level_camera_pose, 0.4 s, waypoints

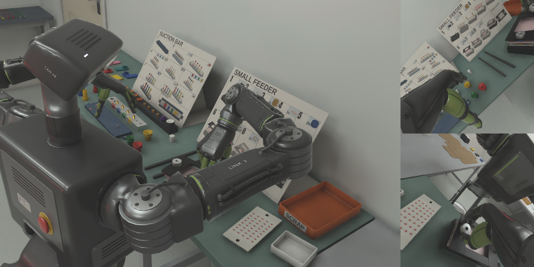R 72 647 890, -1 100 0, -64 0 -77, 19, tips 15 31 124, 24 64 125, 6 65 125, -10 43 56, -22 41 51. L -246 603 1158, 0 100 1, -92 0 -40, 96, tips 15 12 123, 21 -106 124, 4 -106 125, -13 -107 122, -28 -104 102. Base. Camera 1563, 2 50 87, 100 -5 0
R518662472499600500436500423019t500500500i500500500m500500500r500500500l500500500 L438651539500600501408500460096t500500500i500500500m500500500r500500500l500500500 B500500500

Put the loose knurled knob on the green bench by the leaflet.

R518659473499600500434499425005t502517494i498490497m500491497r500499500
